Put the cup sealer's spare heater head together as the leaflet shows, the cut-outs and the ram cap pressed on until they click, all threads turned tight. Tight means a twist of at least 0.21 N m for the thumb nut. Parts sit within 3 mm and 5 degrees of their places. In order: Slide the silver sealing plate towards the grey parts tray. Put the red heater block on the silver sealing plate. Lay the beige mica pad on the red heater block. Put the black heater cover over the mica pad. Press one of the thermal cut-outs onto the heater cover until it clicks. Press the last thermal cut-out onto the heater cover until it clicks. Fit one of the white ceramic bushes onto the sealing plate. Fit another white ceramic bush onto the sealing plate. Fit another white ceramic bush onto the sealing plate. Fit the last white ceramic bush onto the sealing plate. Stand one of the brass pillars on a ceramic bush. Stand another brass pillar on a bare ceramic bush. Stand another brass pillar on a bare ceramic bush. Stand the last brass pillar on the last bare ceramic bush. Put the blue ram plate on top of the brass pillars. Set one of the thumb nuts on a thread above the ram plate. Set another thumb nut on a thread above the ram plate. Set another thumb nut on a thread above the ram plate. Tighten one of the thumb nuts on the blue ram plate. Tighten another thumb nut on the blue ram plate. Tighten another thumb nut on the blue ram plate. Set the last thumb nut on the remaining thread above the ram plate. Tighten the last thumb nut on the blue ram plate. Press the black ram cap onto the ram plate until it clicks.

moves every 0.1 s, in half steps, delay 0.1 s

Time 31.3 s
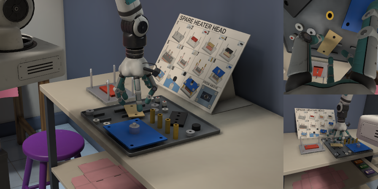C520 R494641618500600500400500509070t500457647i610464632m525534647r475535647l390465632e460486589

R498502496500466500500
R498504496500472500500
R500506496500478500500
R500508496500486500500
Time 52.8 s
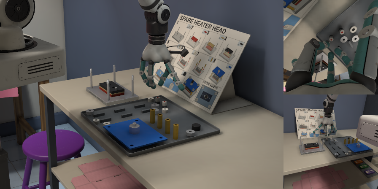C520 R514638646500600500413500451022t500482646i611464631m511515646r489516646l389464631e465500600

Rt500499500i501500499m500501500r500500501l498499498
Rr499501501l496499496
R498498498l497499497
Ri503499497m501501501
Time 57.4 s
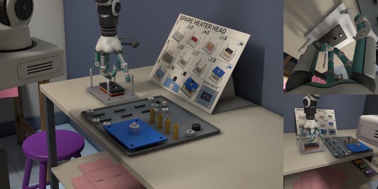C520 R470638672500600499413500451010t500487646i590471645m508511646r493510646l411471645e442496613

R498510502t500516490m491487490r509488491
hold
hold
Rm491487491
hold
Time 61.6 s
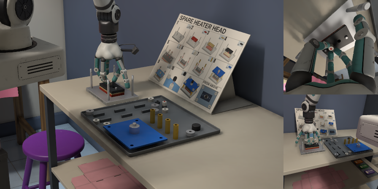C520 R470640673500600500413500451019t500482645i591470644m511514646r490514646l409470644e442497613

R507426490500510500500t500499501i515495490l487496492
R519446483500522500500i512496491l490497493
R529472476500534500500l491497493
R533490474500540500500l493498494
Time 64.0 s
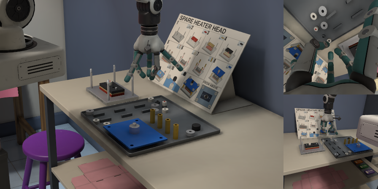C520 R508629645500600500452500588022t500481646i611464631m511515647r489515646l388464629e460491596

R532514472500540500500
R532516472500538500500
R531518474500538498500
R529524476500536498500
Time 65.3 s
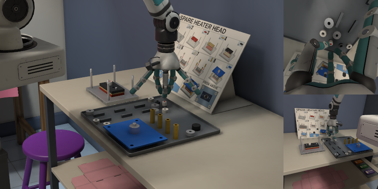C520 R520641636500600500502500600022t500481646i611464631m511515647r489515646l388464629e469500595

hold
R500510498
R500524500
R500528500
R500524498
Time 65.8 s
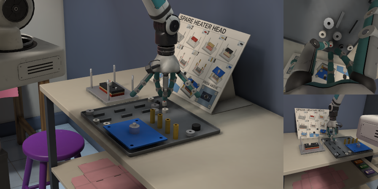C520 R520645637500600500502500600022t500481646i611464631m511515647r489515646l388464629e471503596

R500520496
R500516498
R500510498
hold
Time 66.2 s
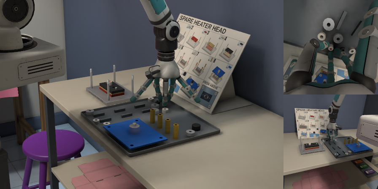C520 R520649637500600500502500600022t500481646i611464631m511515647r489515646l388464629e472505597

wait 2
Rt500503500i501499499m498497500r502498500
Rt500505500m497495500r503496500
hold
Rt500505500i501500499m496495499r503496500
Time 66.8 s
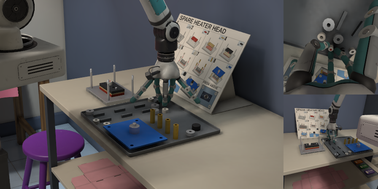C520 R520649637500600500502500600015t500485647i612463630m509513647r491513647l388464629e472505597

Rt500501500m499499499r503496500
R500498498t500505497m496495497r503496497l501500500
Rt500514491i498501502m492489492r507490492l504501504
Rt500521486i495502504m488484488r511485488l506502505
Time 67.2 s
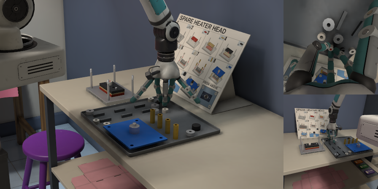C520 R520649637500600500502500600012t500486647i611464631m508511647r492511647l388464630e472505597

R500494498t500516489i493502506m491487490r509489491l506502505
R500484498t500516490i493502506m491487491l507502506
R496470500500502500500t500515491i496501503l505502504
R488454505500506500500i497501502
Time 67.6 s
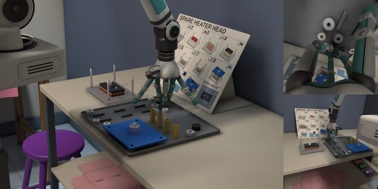C520 R520647637500600500502500600010t500487646i603466638m507511646r492510646l398467638e471503597

R475446516500514498500
R455446527500526500500i498501502l501500501
R442448535500536500500i497501502l502500501
R436452540500540500500t500517489m491486490r509488491l501500501
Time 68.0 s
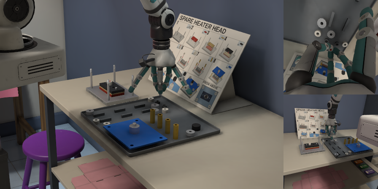C520 R513636641500600500516500599010t500487646i601467639m508511646r492510646l399467639e463494596

R434458540500540500500t500519488i499500500m490485489r510486490
R436462538502538502500t500521486i503499498m488483487r511485488
R436466538502538502500t500522485m488482486r512484487
R436472540500540502500
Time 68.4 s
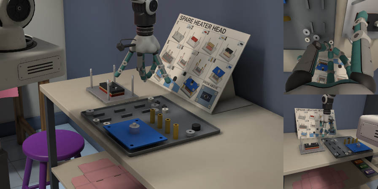C520 R500627650501600500544499590010t500487646i596469643m507510646r492510646l402468641e453488598

R436480540500540500500
R438486540500540500500
R436498538500538502500
R436512538502538502500
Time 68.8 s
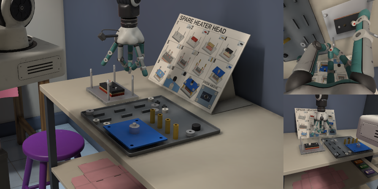C520 R486624659501600500569500573010t500487646i598468641m507510646r492510646l402468641e446486601

R444534533502536500500
R455558527500528500500
R471564516500518502500
R488552507
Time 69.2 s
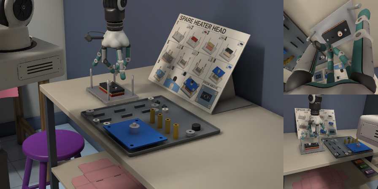C520 R474633665500600499584500555010t500487646i598468641m507510646r492510646l402468641e444493609

R498530500502502500500
R500512498
hold
hold
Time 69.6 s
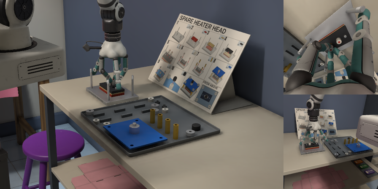C520 R474639666500600500585500553010t500487646i598468641m507510646r492510646l402468641e445495611

hold
R500498496
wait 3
R500504498
R500510498
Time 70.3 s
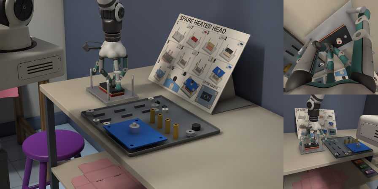C520 R474640666500600500585500553010t500487646i598468641m507510646r492510646l402468641e445496611

R502512498
R502514498
R500514498
R500514498
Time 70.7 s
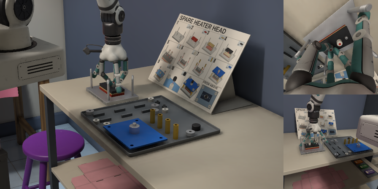C520 R474643666500600500585500553010t500487646i598468641m507510646r492510646l402468641e446498613

R500514498
R500518496
hold
hold
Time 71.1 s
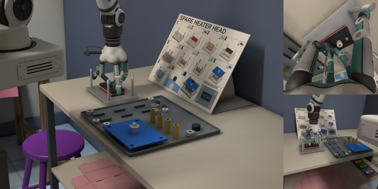C520 R474644666500600500585499553009t500487645i598468641m507510646r492510645l402468641e446499613

R498508496
R498500496
R500494496
R500490496
R498490496
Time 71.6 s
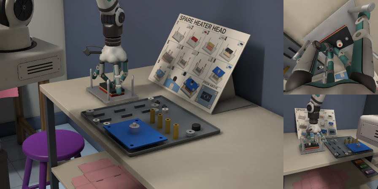C520 R474643666500600500585500553009t500487646i598468641m507510646r492510645l402468641e446498613

hold
hold
hold
hold
hold
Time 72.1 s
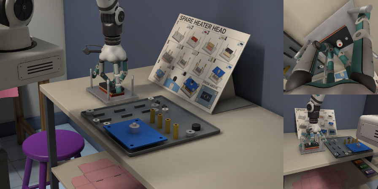C520 R474642666500600500585500553009t500487645i598468641m508510646r493510645l402468641e446497612

hold
R502500498t500511493i501500499m493491493r506491494l499500500
R502502498t500499500i501500500m500499500r500499500
R500502498m500501500r500501500
Rm500501500r500501500
Rt500500499m500501499r500501499l501500501
